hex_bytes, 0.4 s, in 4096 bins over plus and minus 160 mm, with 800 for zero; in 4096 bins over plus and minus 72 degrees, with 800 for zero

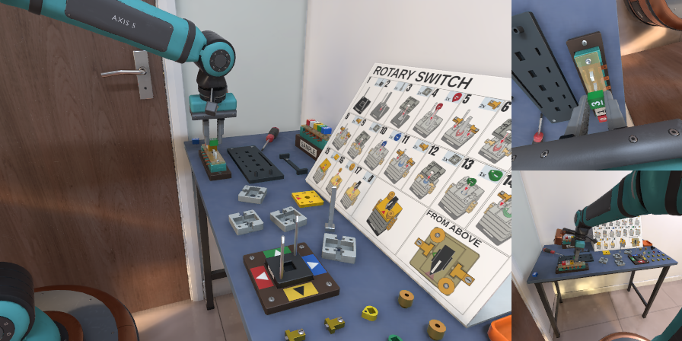R -115 251 778, -8 97 25, -95 0 -31, 23. Camera 1119, 0 40 91, 100 0 0

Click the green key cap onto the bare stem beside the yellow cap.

8137FD888800800800E41
